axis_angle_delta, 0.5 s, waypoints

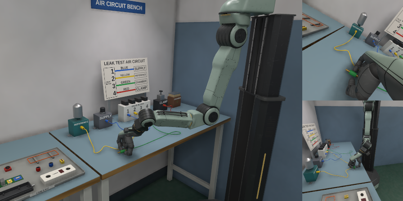R 605 39 817, 12 7 -99, 49 -87 0, 12, tips 22 34 128, 23 79 130, 8 53 89, -14 49 80. Base. Camera 616 1113 1413, -13 -95 -28, -99 12 3

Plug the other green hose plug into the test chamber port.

position: -0.2 -0.1 -0.1; rotation: 0.54 0.83 0.12 0.1; gripper: 0.5; thumb: 0.0 0.5 0.0; index: 0.0 -0.6 0.0; middle: 0.0 0.0 0.0; ring: 0.0 0.0 0.0
base: 0.0 0.0 0.0
